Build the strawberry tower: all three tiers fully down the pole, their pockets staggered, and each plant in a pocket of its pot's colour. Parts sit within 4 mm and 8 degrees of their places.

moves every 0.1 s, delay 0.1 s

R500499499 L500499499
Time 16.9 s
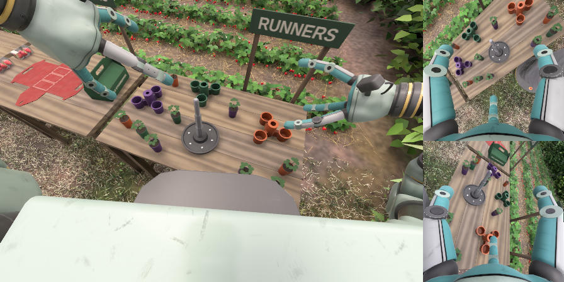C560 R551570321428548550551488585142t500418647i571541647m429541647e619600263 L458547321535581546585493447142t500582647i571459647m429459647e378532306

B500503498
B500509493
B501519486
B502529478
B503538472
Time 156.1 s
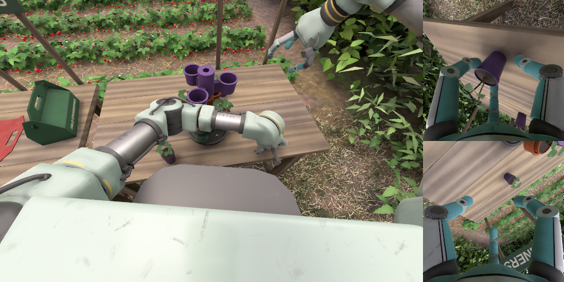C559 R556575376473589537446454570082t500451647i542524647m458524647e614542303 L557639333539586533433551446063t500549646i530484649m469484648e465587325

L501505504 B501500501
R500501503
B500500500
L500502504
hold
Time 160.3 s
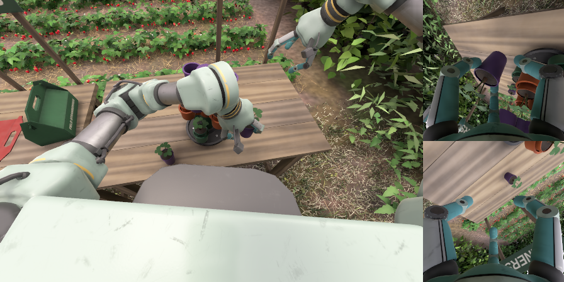C560 R556576375472589536446455571082t500451647i542524647m458524647e613542299 L518596321544586525425550457062t500549646i530485649m469485648e432575329

L454452499500507500500e454461502
L455452502500508500500e452465498
L456452505500508500500e453468494
L458452510499508500500e458471491
L459451514500508500500e462474489
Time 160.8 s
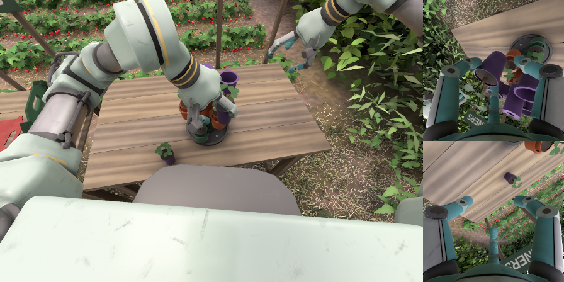C560 R556576375472589536446455571082t500451647i542524647m458524647e613542299 L498574322547586520421551467062t500549646i530485649m469485648e412558328

L461452520500509500500
L463453524500509500500
L466456531500509501500
L470459537500509501500
Re498502502 L475466545500510500500e499488500
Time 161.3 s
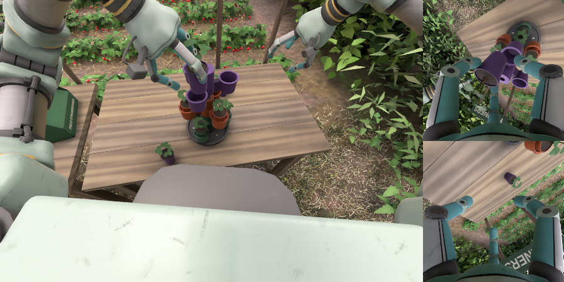C560 R556576375472589536446455571082t500451647i542524647m458524647e613542299 L483556332549586513417550476062t500549646i530485649m469485648e401549324

L479474551500510500500
Re498502502 L486489557501510500500e514497507
L492503558501510500500
L498522553501510500500
L501537545501510500500e523524510
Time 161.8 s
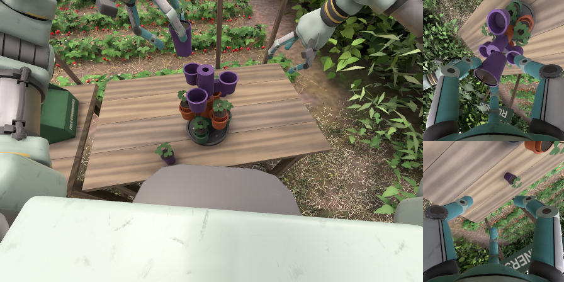C560 R556576375473589536446455571082t500451647i542524647m458524647e613543299 L475547355550586505414550490062t500549646i530485649m469485648e403545325

L503550533501510501500e520533507
L503555522501511501500
L503550512501509500500
L501540505501507500500
L500523501501504500500
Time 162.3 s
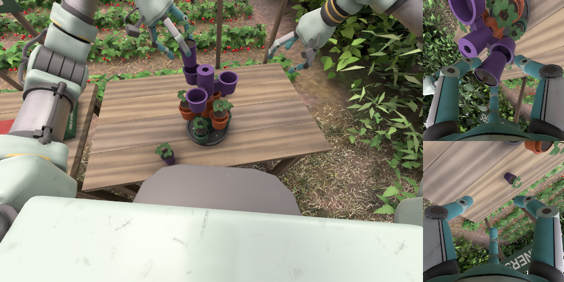C560 R556576375473589536446455571082t500451647i542524647m458524647e613543299 L476568370550587496414550505062t500549646i530485649m469485648e410558327

hold
hold
L500498498500500500500
hold
L500500498
L501506498
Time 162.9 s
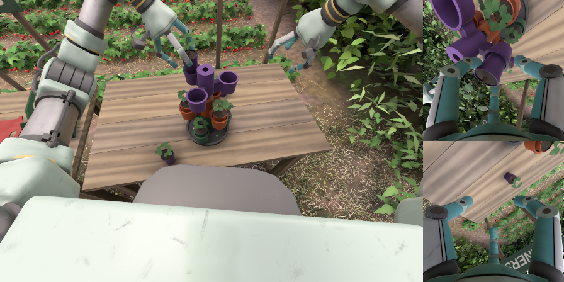C560 R556576375473589536446455571082t500451647i542524647m458524647e613543299 L476574370550587495414550508062t500549646i530485649m469485648e411563327

L503514497
L502521497500500501500
L501524498
L500522498
L500519498
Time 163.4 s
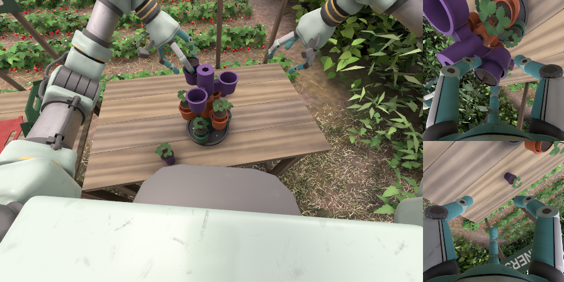C560 R556576375472589536446455571082t500451647i542524647m458524647e613543299 L477581370549587495413549508062t500549646i530485649m469485648e412568326

L499518498e506517497
L500520499i495502500
L501519500m508503499
L502516500499500502500
hold
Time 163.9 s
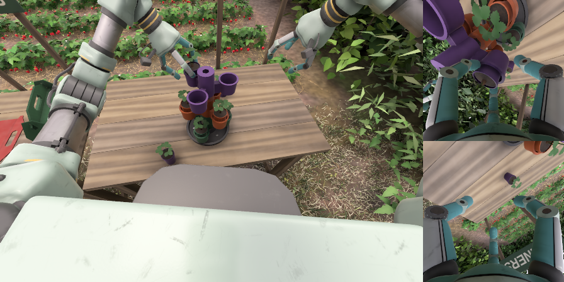C560 R556576375473589536446455571082t500451647i542524647m458524647e613543300 L476586370551586495414551508065t500549646i529481648m467481648e412574325

hold
Li497503500
L501508499
L501504499
L502499499
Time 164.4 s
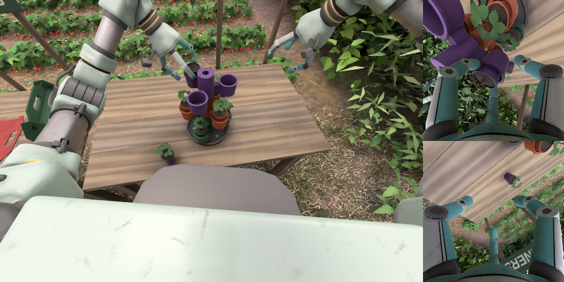C560 R556576375473589536446455571082t500451647i542524647m458524647e613543300 L476586370551586495415551508065t500549646i529481647m468481648e412574325

hold
Li496502500
L500500498m506501499
Lm507501499
hold
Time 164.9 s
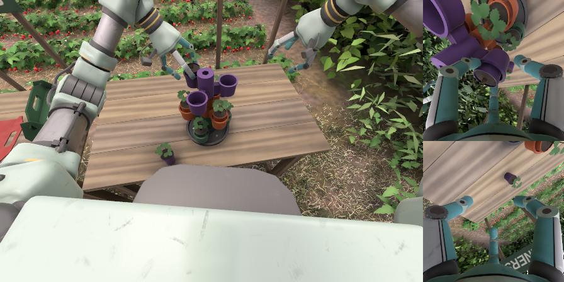C560 R556576375473589536446455571082t500451647i542524647m458524647e613543299 L477586370550587495414550508063t500549646i530483648m469483648e412572325

Li508495500m492496500
Li509495500m491495500
Li509495500m491495500
Li507496500m494496500
Li502499499m499499499
Li500500499
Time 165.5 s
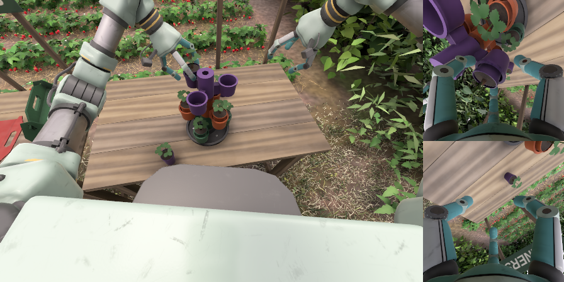C560 R556576375472589536446455571082t500451647i542524647m458524647e613543299 L477586370549587495414550508078t500549646i540477648m460478648e412572325

hold
Lm501500499
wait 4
L500499499
hold
hold
R495498497t500508500i493496500m507496500 L493488500i503498499m496498500
R489497495t500512500i490494500m510494500 L484477500
R480495491t500512500i489494500m510494500 L474463501m497498500
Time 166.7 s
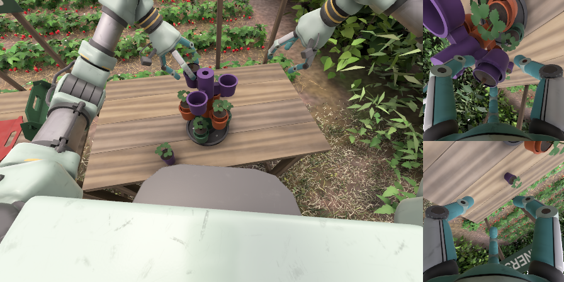C560 R555576374472589536446455571075t500455647i540523647m461523647e613543299 L475584370549587495414550508078t500549646i540477647m460477647e412572325

R472492488500501500500t500512500i489494500m510494500 L468457501500498500500
R463488485t500512500i489494500m511494500 L462458503500492500500e480470497
R457484482t500512500i489494500m511494500 L459464505500486500500
R453481480t500504499i495497498m505498499 L459476506500481500500
R452478480t500514495i482489492m517490493 L462484508501479500500
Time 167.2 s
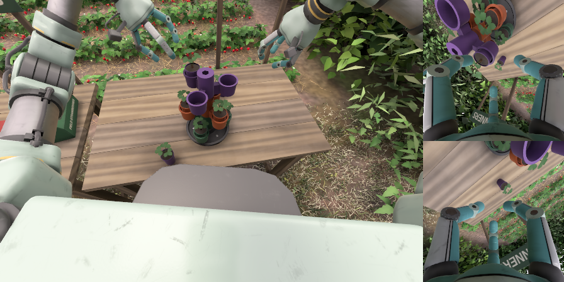C560 R541572369473589536446455571038t500474647i523514647m476514647e609539303 L460567372550587500413550498081t500549646i542476646m458476647e402558324

R452477480t500502499i496498499m503498499 L466492509501478500500
R452478480t500511496i486492494m514492494 L470495509501478500500
R451480479t500496503i506504504m495503504 L473497509500477500500
R451484479t500504499i495497498m505497498 L475499509500477500500
R450490480t500494503i508505504m493504504 L477500509500478500500
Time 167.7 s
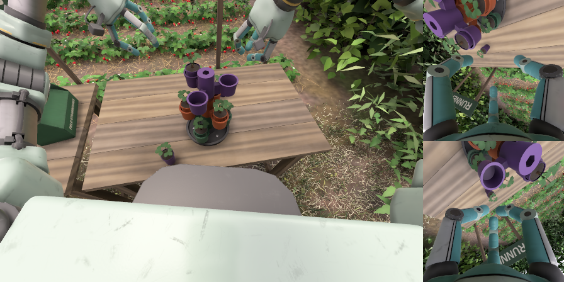C560 R519563360473589536446455571018t500481645i514508644m486508644e598528309 L446565378546587518419550469081t500549646i542476646m458476647e392556318

R451497480500499500500 L478500509500478500500e494505495
R457504483 L480499508500478500500
R465508486 L482499508500478500500
R476512489500499501500 L483498507501478500500
R484513492 L484498506501478501500
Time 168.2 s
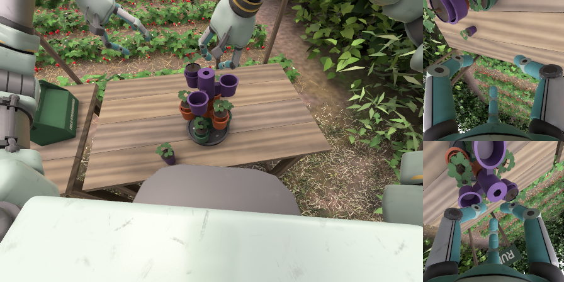C560 R499564353473589536446455571029t500477647i519511646m481511647e584521315 L436565383538587532435550443081t500549646i542476646m458476647e388557315

R492512495500499501500 L486497504500481501500
R496511497501499500500 L490496503500485500500
R499512498
R499513498
R500514498
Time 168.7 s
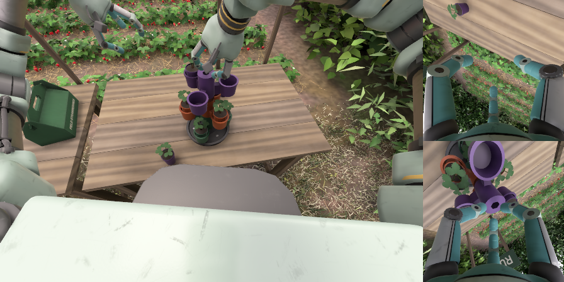C560 R495570352472589536445455570029t500477647i520511646m481511647e580524317 L430565385529587541450550429081t500549646i542476646m458476647e385556313

R501514498
R502513499
R502511499
R501510498m499500500
R501513499 L501499499
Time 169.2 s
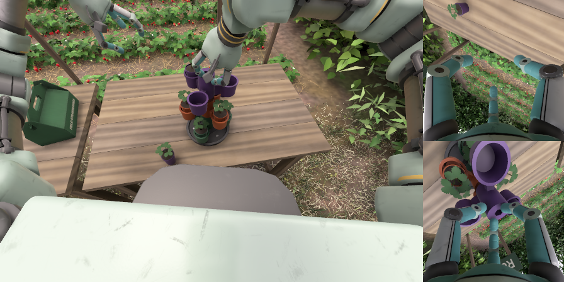C560 R495576352472589536445454570030t500477647i519513646m481512646e581529318 L430565385529587541450550429081t500549646i542476646m458476647e384556313

R501513500
R501514500i501498501
R501513500m499499501e499515503
R501513499i501498501m498499501
R501513499m498498501
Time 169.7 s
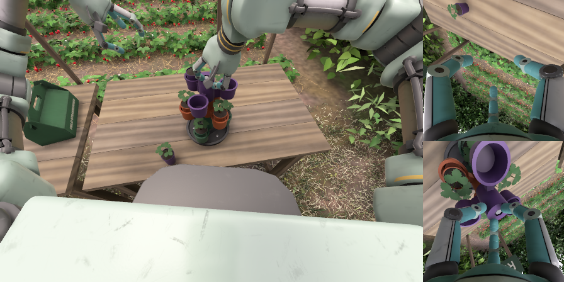C560 R495578352471588537445453569030t500477647i519513646m481512646e581532319 L430565385529587541450550429081t500549646i542476646m458476647e385556313

R501512500i502497501
R500508501i502496501
R500504501i502495501m498496501
R500500501i502495501
R501498500
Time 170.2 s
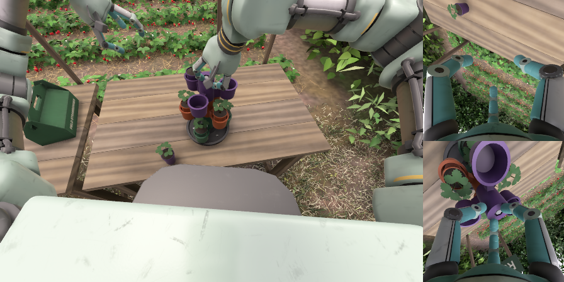C560 R495578352471588537445453569029t500477647i519512646m481511646e581532319 L430565386529587541450550429081t500549646i542476646m458476647e385556313

Ri503497501m497498502
hold
hold
Rm498500501
Ri501499501
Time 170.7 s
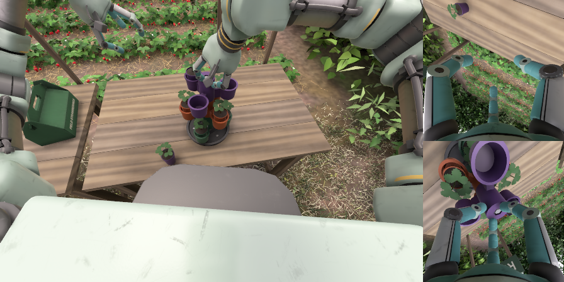C560 R495578352472589536445454570030t500477647i521510647m480510647e581531319 L430565385529587541450550429081t500549646i542476646m458476647e385556313

Ri501500500
Rm498500500
L502499499
R501500499i501501500
hold
Ri500501501 L502498499
Rm499500500
hold
Ri500501500
R504495496t500492500i508505500m493504500
R509486490t500484500i517511499m485509499
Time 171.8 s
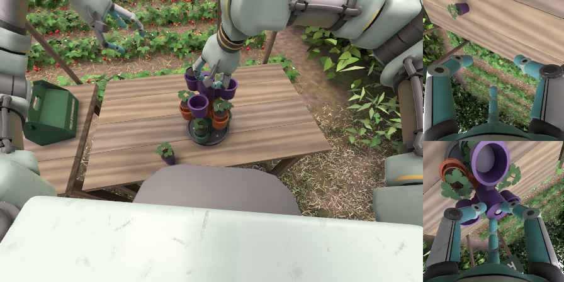C560 R495578351472589536445455570034t500475647i522512647m478512647e581531318 L430565385529587541450550429081t500549646i542476646m458476647e385556313

R514476483t500477500i522513499m479513499
R517469478t500482500m484510500
R519474485500498500500i509505500
R522485501500494501500
R527498520500489501500
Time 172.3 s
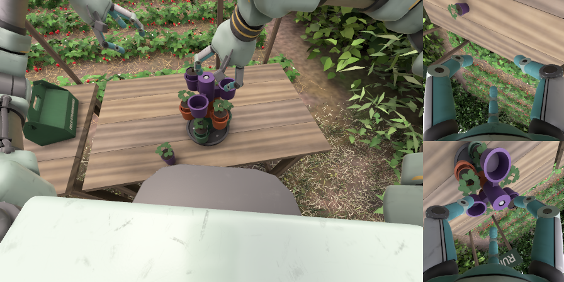C560 R501568346472589536444454569081t500452647i542525646m458524647e586523315 L430565385529587541450550429081t500549646i542476646m458476647e385556313

R534507536501486502500
R538514545502485502500
R539519548502487502500i499500500
R536523547502489502500e511545498
R533527546502491502500e503541501
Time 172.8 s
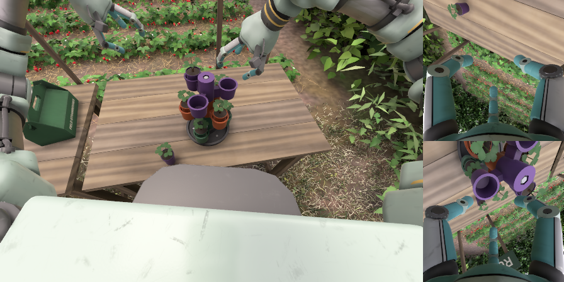C560 R517574365461587530432451555082t500452647i543525647m458524647e598541311 L430565385529587541450550429081t500549646i542476646m458476647e384556313

R529533545503494502500
R524538545503497502500
R519542542502500502500
R513546539502503502500
R506550534502505501500
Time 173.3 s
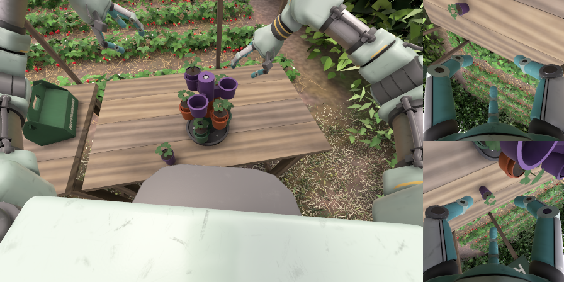C560 R528592385457585530431448550082t500452647i542525647m458524647e595557313 L430564385529587541450550429081t500549646i542476646m458476647e384556313

R499554529502508501500
R492556524502511501500
R486557519502514501500
R483552514502514501500
R482542510502513501500
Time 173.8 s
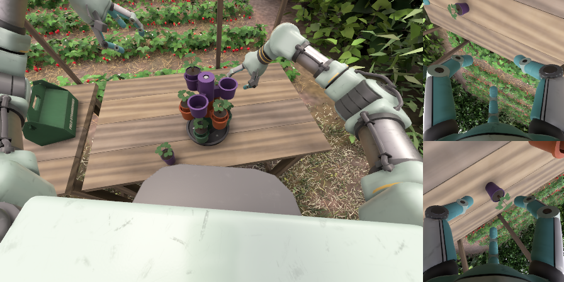C560 R526615397461584537440446559082t500452647i542525647m458524647e588568314 L430564385529587541450550429081t500549646i542476646m458476647e384556313

R487527506502510501500
R493513503
hold
hold
hold
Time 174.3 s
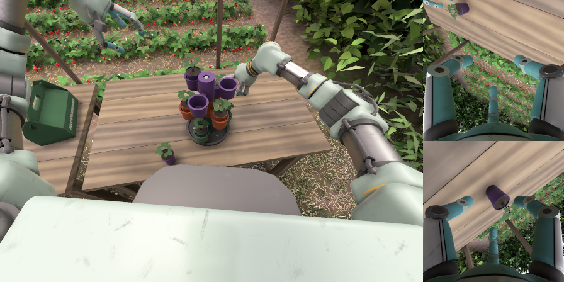C560 R521625400464583543447444564082t500451647i542525647m458524647e581576315 L430564385529587541450550429081t500549646i542476646m458476647e385556313

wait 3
R501497499
hold
R501498499
hold
hold
R496506503500501500500
R492514507
